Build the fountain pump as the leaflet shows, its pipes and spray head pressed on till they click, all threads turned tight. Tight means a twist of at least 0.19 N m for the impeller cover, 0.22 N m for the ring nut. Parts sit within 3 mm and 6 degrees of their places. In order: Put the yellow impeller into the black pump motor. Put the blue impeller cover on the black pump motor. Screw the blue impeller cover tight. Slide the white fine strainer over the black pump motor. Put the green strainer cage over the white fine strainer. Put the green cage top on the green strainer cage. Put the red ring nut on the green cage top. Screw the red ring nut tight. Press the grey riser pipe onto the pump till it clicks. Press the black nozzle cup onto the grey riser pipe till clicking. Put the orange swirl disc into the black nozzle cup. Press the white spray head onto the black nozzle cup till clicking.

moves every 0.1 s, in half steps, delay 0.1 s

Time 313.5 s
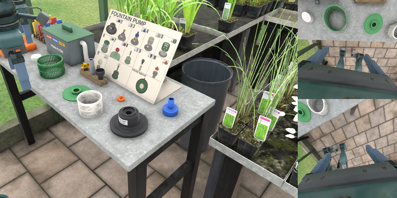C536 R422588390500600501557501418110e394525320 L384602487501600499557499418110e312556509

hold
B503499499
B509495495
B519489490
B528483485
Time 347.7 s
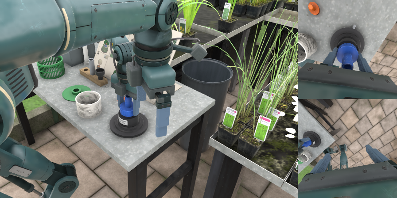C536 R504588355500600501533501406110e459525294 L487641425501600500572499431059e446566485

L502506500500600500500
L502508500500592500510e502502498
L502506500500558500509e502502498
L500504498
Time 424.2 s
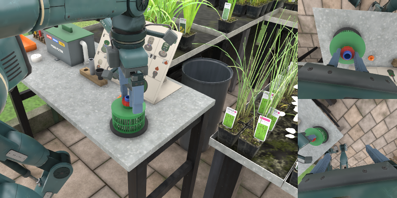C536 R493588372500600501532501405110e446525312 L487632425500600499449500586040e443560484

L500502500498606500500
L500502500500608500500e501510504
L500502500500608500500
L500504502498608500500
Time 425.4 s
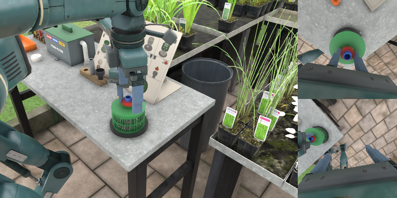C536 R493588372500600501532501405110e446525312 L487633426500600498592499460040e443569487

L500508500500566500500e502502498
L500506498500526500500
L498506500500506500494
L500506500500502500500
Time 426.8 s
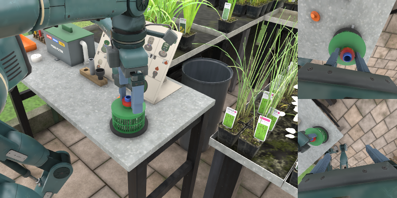C536 R493588372500600501532501405110e446525312 L487634426499600499569499428048e444569487

L492436513500490498500
L484440529500482500500
L473446550500474500500
L461454568500468500496
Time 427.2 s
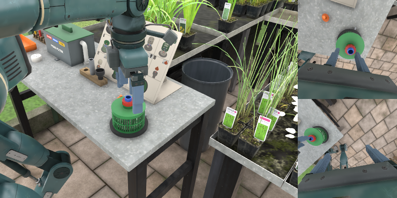C536 R493588372500600501532501405110e446524312 L484619432500600499578499437048e439561494

L455466577500466500500
L451476582500466502500
L450484586500466502500
L450492586500466502500e434490572
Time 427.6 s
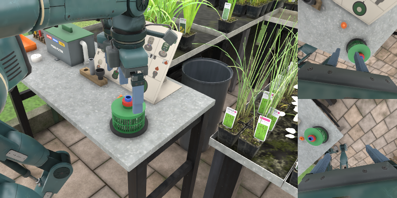C536 R493588372500600501532501405110e446525312 L475613447501600499590499457044e431558507

L450496588500466502500e429492567
L450500588500466502500
L448504588502464500500
L448508586502464500500
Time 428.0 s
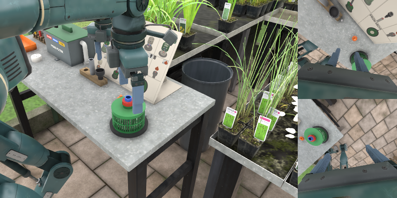C536 R493588372500600501532501405110e446525312 L464613467501600499598499482044e415557522

L450512586500466502500
L450516588500466502500
L452520586500466500500
L452524584500466500500e411524529
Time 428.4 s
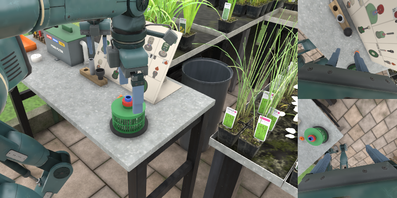C536 R493588372500600501532501405110e446525312 L452616489501600499599499512044e391563536

L453534580500464502500e414524523
L458540573500466502500e425526515
L468548555502472500500
L479548535502480500500
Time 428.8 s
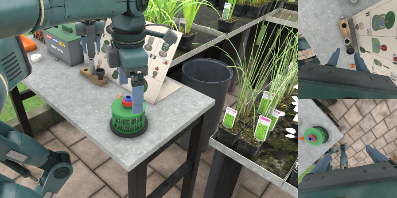C536 R493588372500600501532501405110e446525312 L443625504501600499593499536044e375569539

L490530518500488502500
hold
hold
hold
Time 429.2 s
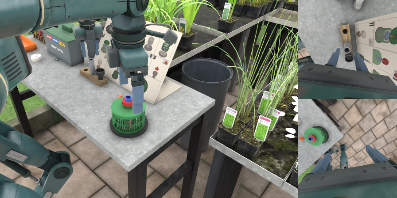C536 R493588372500600501532501405110e446525312 L441629507500600499591500541044e373570540

hold
hold
L500522498
L500544498
L500554500
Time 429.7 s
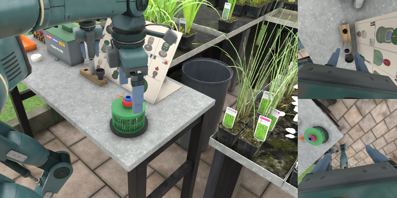C536 R493588372500600501532501405110e446525312 L441632506500600499591500541044e373571540

L500556500
L500556500
L498554500
L498550500
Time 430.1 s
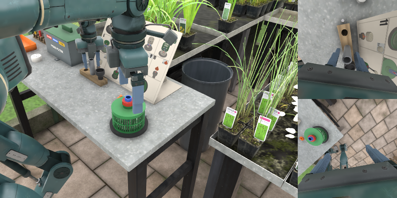C536 R493588372500600501532501405110e446525312 L441646507500600499591500541044e375575540

L500544498
L500526498
hold
hold
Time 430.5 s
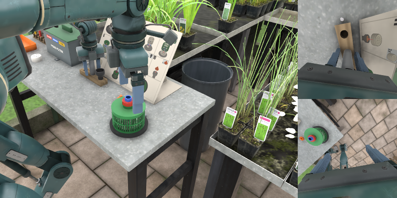C536 R493588372500600501532501405110e446525312 L441652506500600499591500541044e376576540

L500498500500500498469
hold
hold
hold
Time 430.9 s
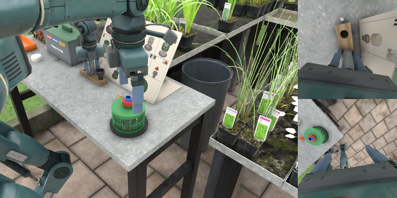C536 R493588372500600501532501405110e446525312 L441652506501600499591499541027e376576540

hold
hold
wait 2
L500472500
L502442498e494480499
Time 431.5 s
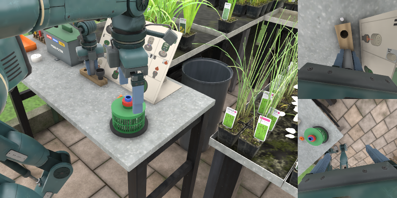C536 R493588372500600501532501405110e446525312 L441652506501600499591499541023e376576540

L508422487e506470497
L516412473e523470495
L526414456
L536424440
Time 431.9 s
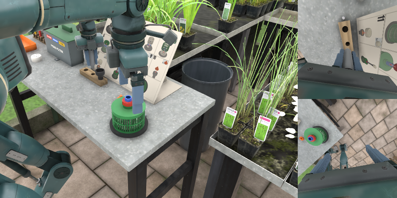C536 R493588372500600501532501405110e446525312 L443636503501600499591499541023e376571539

L542438429
L545446423
L547454418
L548460416e585462459
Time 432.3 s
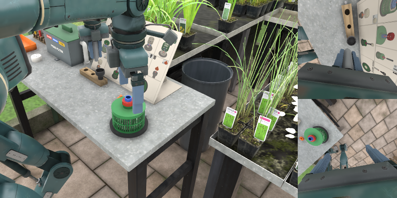C536 R493588372500600501532501405110e446525312 L452621488501600499591500541023e392564536

L550468414
L552472414
L552478414
L552482412
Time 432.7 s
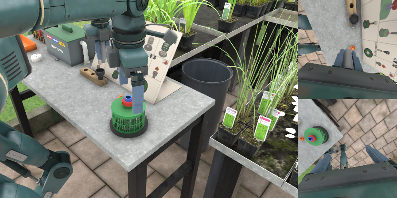C536 R493588372500600501532501405110e446525312 L462613469500600499591500541023e411557525

L552488410e571482429
L552492410
L552498412
L552504412
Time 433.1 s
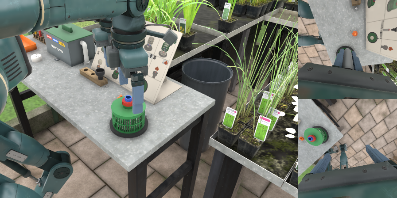C536 R493588372500600501532501405110e446525312 L473611449500600499591500541023e427553510

L552514412
L549526418
L536536440
L521540467
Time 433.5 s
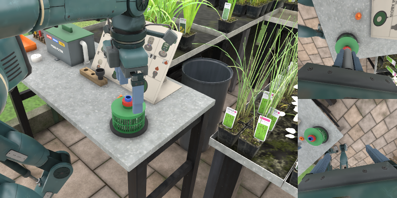C536 R493588372500600501532501405110e446525312 L485614428500600499591501541023e441557488

L510528486
hold
hold
hold
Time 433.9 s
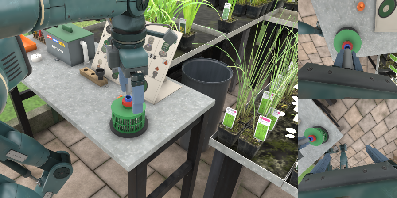C536 R493588372500600501532501405110e446525312 L487619425500600498591500541023e442559487

L500506500
L500514500500500498500
L500520500
L500522500
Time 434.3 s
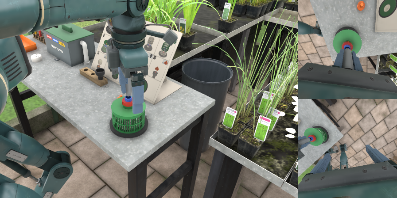C536 R493588372500600501532501405110e446525312 L487621425501600498591499541023e442560487

L500524500
L500524500
L500524500
L500522500
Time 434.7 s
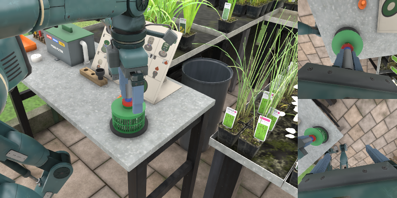C536 R493588372500600501532501405110e446525312 L487626425502600498591499541023e442562487

L500532500
L500540500
hold
hold
L502522500e500502500
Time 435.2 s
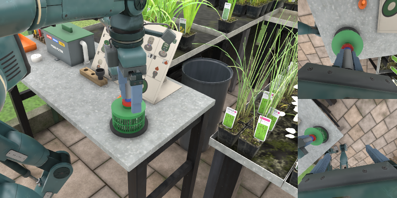C536 R492588372501600501532501405110e446525312 L487626425502600498591499541023e443563487

L502506500
L502500500
L502496500
L502494500
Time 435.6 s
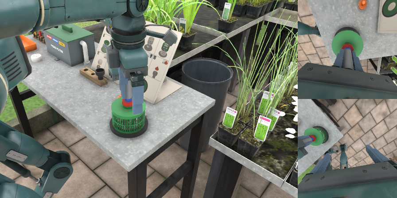C536 R493588372500600501532501405110e446525312 L487626425501600498591500541023e442562487

hold
hold
L502494500500500498512
hold
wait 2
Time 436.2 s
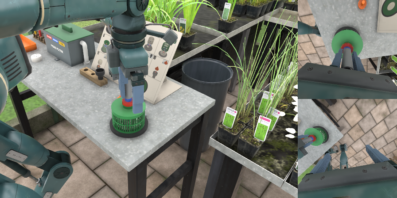C536 R493588372500600501532501405110e446525312 L487625425501600498591499541034e442561487

L498490500
L498470500
L500442500
L502418500
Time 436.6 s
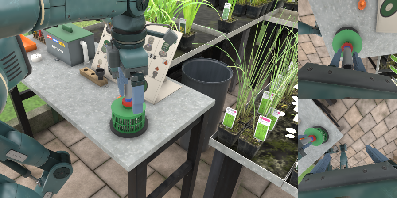C536 R493588372500600501532501405110e446525312 L487622425502600498591499541035e442560487

L499416504
L492434511
L484456531
L472476557
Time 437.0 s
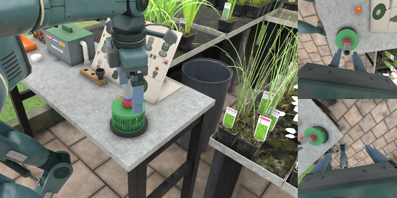C536 R493588372500600501532501405110e446525312 L486606426502600498591499541035e439552487

L461492576
L454506588
L453518592500500502525e447506582
L453526594
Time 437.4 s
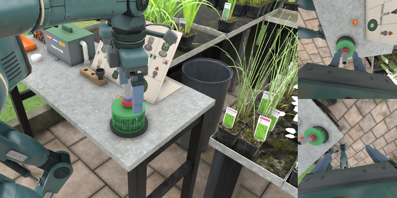C536 R493588372500600501532501405110e446525312 L479603442502600498591499541035e431551502

L455530591
L454536589
L454540588
L454542586
